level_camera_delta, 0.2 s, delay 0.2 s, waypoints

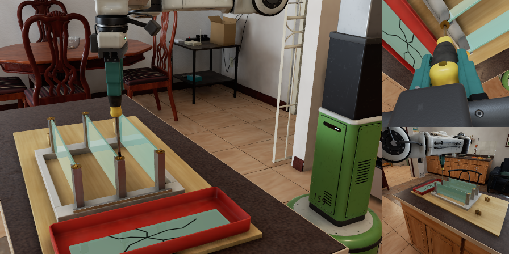R -162 247 905, -1 100 0, -2 0 100, 31. Base. Camera 551, 0 35 94, 100 -1 0

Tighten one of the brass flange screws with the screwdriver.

R500502499500583500491 B500500500
